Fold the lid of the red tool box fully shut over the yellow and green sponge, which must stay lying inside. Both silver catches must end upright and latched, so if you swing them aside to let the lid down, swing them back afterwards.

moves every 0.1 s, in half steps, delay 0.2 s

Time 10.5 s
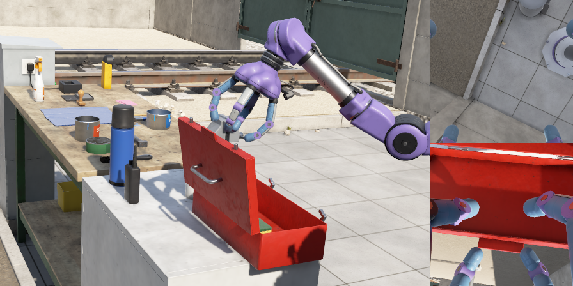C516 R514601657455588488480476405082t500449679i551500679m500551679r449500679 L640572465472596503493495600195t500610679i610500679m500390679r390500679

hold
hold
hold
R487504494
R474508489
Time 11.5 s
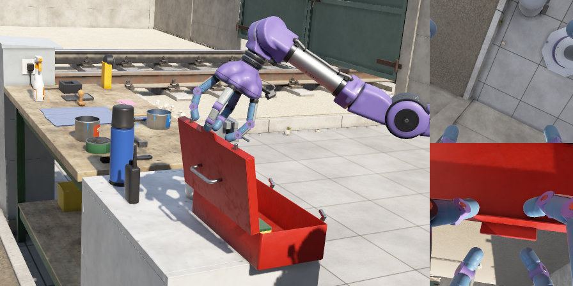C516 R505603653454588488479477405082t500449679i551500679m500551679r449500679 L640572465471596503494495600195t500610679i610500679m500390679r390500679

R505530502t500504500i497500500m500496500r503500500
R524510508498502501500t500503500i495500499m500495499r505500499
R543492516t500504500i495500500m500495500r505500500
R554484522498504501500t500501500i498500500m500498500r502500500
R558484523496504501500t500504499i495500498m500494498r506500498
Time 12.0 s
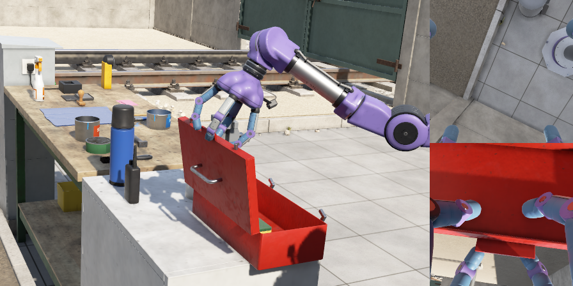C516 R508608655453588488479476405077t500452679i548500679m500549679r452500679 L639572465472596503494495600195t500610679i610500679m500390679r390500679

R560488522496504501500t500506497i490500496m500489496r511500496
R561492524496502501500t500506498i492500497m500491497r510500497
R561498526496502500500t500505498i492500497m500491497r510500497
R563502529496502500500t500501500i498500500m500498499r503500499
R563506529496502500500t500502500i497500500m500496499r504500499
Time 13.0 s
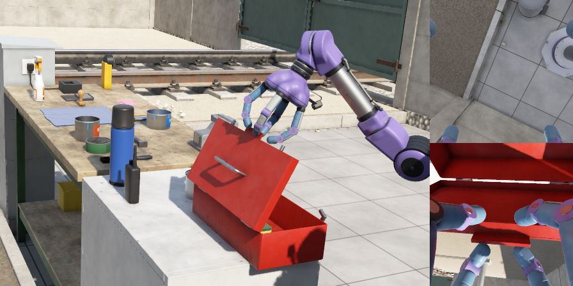C516 R540609668450586488473471408055t500461676i535500675m500536675r465500675 L640572465471596503494495600195t500610679i610500679m500390679r390500679

R547550527484492504500t500498503i504500504m500504504r497500504
R547556527481486505500t500505503i508501504m500498504r497500504
R548562529479482506500t500507502r499500503
R548564529478480509500t500498501m500496501r504500501
R544568526479476512500t500494500i501500500m500497500r505500500
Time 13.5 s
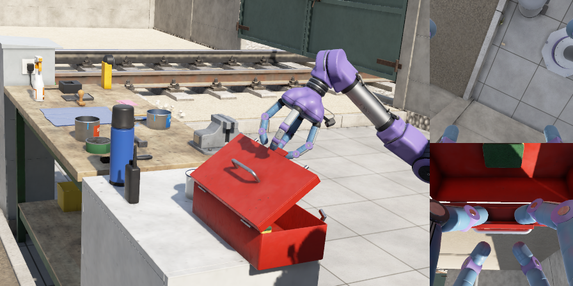C516 R553622675449582473481459411046t500467679i539500679m500533679r465500679 L639572465471596503494495600195t500610679i610500679m500390679r390500679

R540570525482474514500t500505498i494500498m500496498r505500498
R532570522484474515500t500513496i488500496m500490495r508500495
R527568520488474518500t500516495i484500494m500486493r512500494
R521562515491476516500m500490495r509500495
R516556513493478516500r506500498
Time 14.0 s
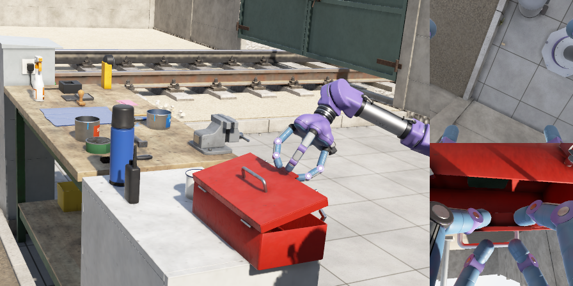C516 R562640680449570450507445417030t500472677i530500676m500523675r475500675 L639572465471596503494495600195t500610679i610500679m500390679r390500679

R510548509495480515500t500501500i500500501m500502501r499500501
R507544506496484512500t500495502i506500504m501510504r491500504
R504532505499488509500t500491503i509500505m501515506r487500505
R503524503500492506500t500491502i508500504r489500504
R503514501m500508503
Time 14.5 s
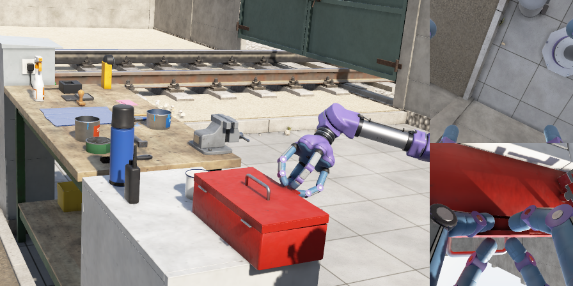C516 R565652682450561438527443422035t500471678i529500677m500526676r473500676 L639572465471596503494495600195t500610679i610500679m500390679r390500679

R502508499500498500500r497499501
Rt500500501m502502501r498499501
Rt500501500
Rm503501500r499498501
R505498507498508494500t500488500i513500500m503515500r485498501
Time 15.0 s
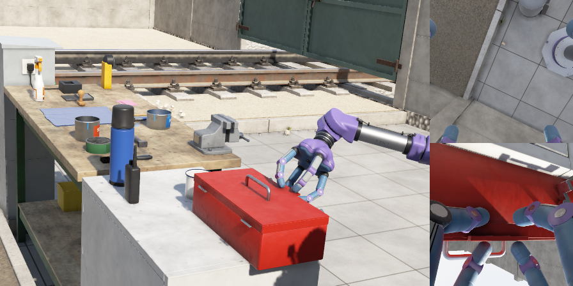C516 R565653682451560437530444423048t500466679i533500679m498534679r466501679 L640572465471596503494495600195t500610679i610500679m500390679r390500679

R516490520494520490500t500477500i525500500m503530499r470498499
R518482530491528487500t500466500i534500500m501538499r460499498
R506482536488530485500t500471500i531500500m499529500r470500499
R491484538486532486500m499515500r485501500
R485486540486532486500
R486486542488532485500
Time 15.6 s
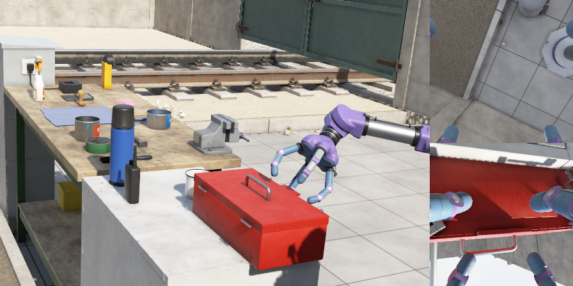C516 R567650688445561443508436424122t500430679i569500679m501572679r427499678 L639572465471596503494495600195t500610679i610500679m500390679r390500679

R484486543488532485500t500499500
R481490544488532485500
R477494545488532485500
R471500552489530487500
R467506558489530487500
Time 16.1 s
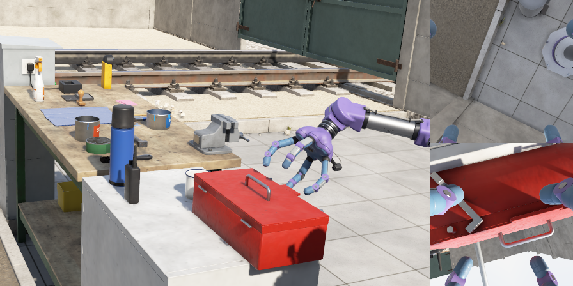C516 R563647699438563452480429433128t500426679i574500679m500574679r425500679 L640572465471596503494495600195t500610679i610500679m500390679r390500679

R460512558488532485500
R454520552491532487500
R453528529494524490500
R456538498498512494500
R466532485499504496500t500512500i488500500m500488500r512500500
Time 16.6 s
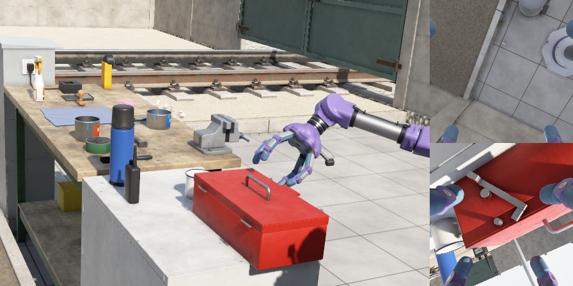C516 R553649713435566463454427450128t500426679i574500679m500574679r425500679 L640572465471596503494495600195t500610679i610500679m500390679r390500679

R480514493494500496500
R491496505492498495500t500512500i488500500m500488500r512500500
R493490509492496495500t500512500i500502500m500488500r512500500
R493490509491496493500t500512500m500488500r512500500
R493490509491496493500t500501499i496502499m500497499r502500499
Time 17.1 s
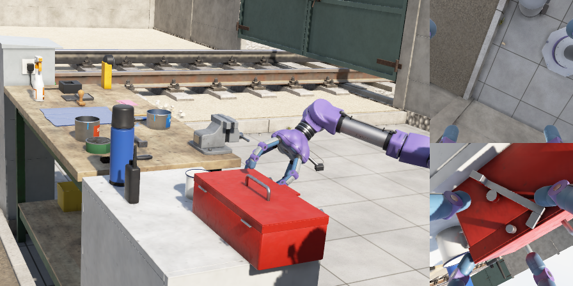C516 R546654713438568461448427456103t500439679i567498679m500562679r437500679 L640572465472596503494495600195t500610679i610500679m500390679r390500679

R496492506492498497500t500504497i483501497m500491497r510500497
R498498501t500511495i470501494m500481493r521500493
Rt500519494i466501491m500473491r528500491
Rt500514496i473501493m500480493
Rt500513497i471501492m500485496r532500490
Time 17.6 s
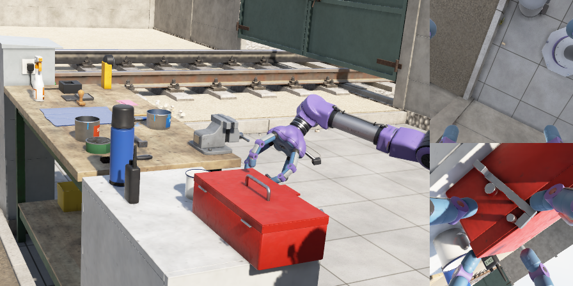C516 R545653715441567455447426459070t500453675i556499677m500543674r446500677 L640572465471596503494495600195t500610679i610500679m500390679r390500679

Rt500487506i501502504m500520509r502500502
Rm500523509
Ri501503504
Rr504500500
R497502497t500493501i505504502m500508501r499500500
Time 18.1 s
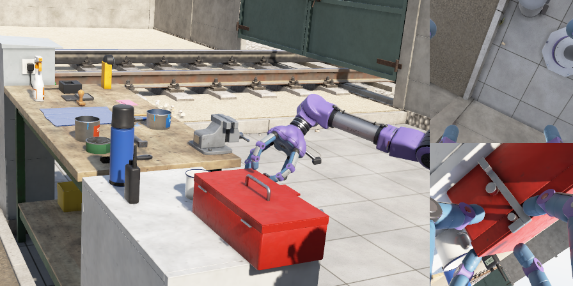C516 R546653715441567455446426459075t500451678i552498679m500546678r446500680 L640572465471596503494495600195t500610679i610500679m500390679r390500679

R499500498t500482500i520504500m500519500r485499499
R505492502t500472500i536504499m500529501r469499499
R523474510502502499500t500467499i550504495m500536500r461500498
R541460516506504498500t500463500i545501495m500534500r462500499
R545464493509506495500t500473501i524499499m500526500r472500500
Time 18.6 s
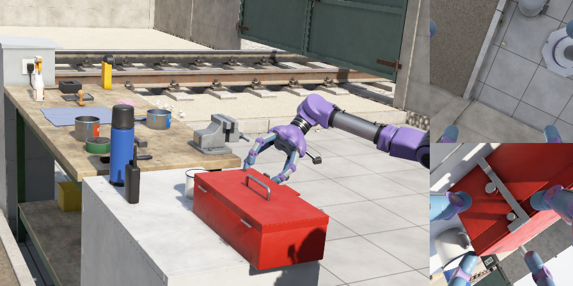C516 R546651715441567455446426459125t500427679i576502680m500572680r426500680 L640572465472596503493495600195t500610679i610500679m500390679r390500679

R536478460510508494500t500484500i510498501m500520499r483500500
R530488439513508495500t500493500i500498502m500512499
R533488429517510494500t500494499
R538486421518510491500
R543486411518510491500t500499499
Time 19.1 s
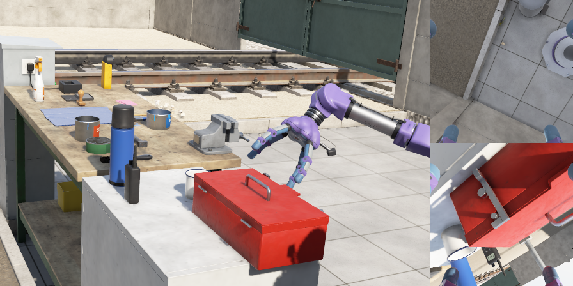C516 R556645709441574467440433456195t500392680i610500678m500609679r390500679 L640572465472596503494495600195t500610679i610500679m500390679r390500679

R545490405518510491500t500501500
R546496403516510492500
R544500404514508492500
R545502405510506494500
R545504405509506495500
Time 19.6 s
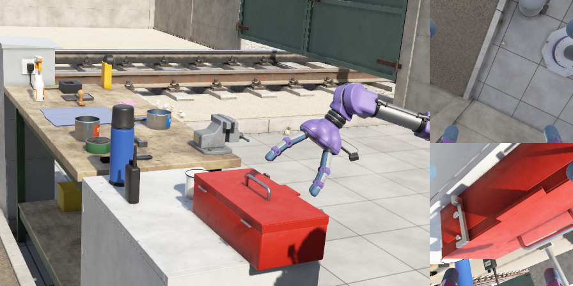C516 R568643685445582487431446453195t500390679i610500679m500610679r390500679 L640572465472596503494495600195t500610679i610500679m500390679r390500679

R540512409507504495500
R530518418506504498500
R509530445503504503500
R483542479498502507500
R471534507493500505500
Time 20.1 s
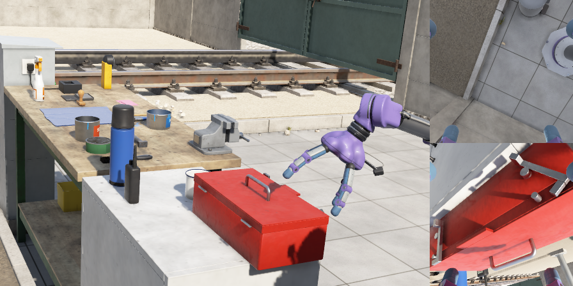C516 R579646663446584496427451453195t500390679i610500679m500610679r390500679 L640572465472596503494495600195t500610679i610500679m500390679r390500679

R473510525489498500500
R480492531487498494500
R483492534484500491500
R485502527481500490500
R490510519482498492500i499501501
